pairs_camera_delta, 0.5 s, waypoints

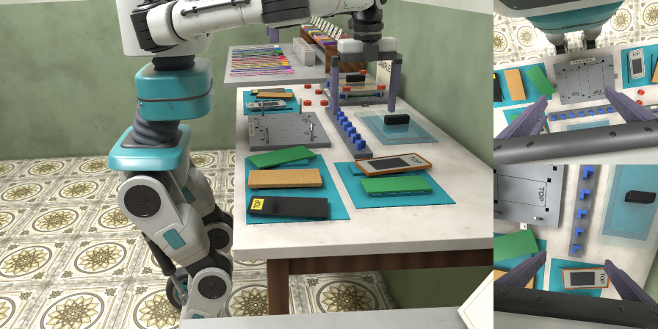R 287 -139 1080, 5 92 39, 100 -5 -1, 128. L 68 -345 1160, 5 92 40, 0 -40 92, 128. Base. Camera 437, -5 -92 -40

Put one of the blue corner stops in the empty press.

R: position x=+2 y=+68 z=-25 rotation rx=+0.0 ry=+0.0 rz=+0.1 grip=-80 | L: position x=+73 y=+44 z=+41 rotation rx=+0.0 ry=+0.0 rz=-0.1 grip=-86 | base forward=+0 left=+0 turn_left=+0.0
